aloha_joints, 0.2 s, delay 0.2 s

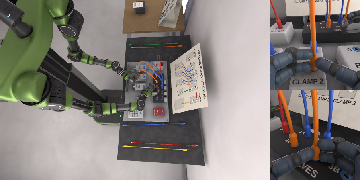R joints -11 4 73 80 -63 -3, 599 36 893, 79 56 -25, 60 -80 11, 4, tips 0 -9 128, 12 12 131, -12 12 132. L joints -7 -32 104 86 -33 -2, 440 134 892, 96 0 -28, -4 -99 -13, 4, tips 0 8 128, 12 -12 131, -12 -13 132. Torso joints 700. Base. Camera 552 -388 2014, -12 33 -94, 99 5 -11
[-0.117, -0.559, 1.817, 1.504, -0.583, -0.039, 0.03, 0.000, 0.008, 0.128, 0.012, -0.012, 0.131, -0.012, -0.013, 0.132, -0.194, 0.074, 1.269, 1.389, -1.105, -0.054, 0.03, 0.000, -0.009, 0.128, 0.012, 0.012, 0.131, -0.012, 0.012, 0.132, 0.700, 0.000, 0.000, 0.000]

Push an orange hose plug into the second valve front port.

[-0.114, -0.552, 1.790, 1.535, -0.584, -0.078, 0.00, 0.000, -0.003, 0.120, 0.012, -0.002, 0.125, -0.012, 0.000, 0.125, -0.195, 0.075, 1.259, 1.395, -1.102, -0.067, 0.00, 0.000, 0.002, 0.121, 0.012, 0.002, 0.125, -0.012, -0.001, 0.124, 0.701, 0.000, 0.000, 0.000]
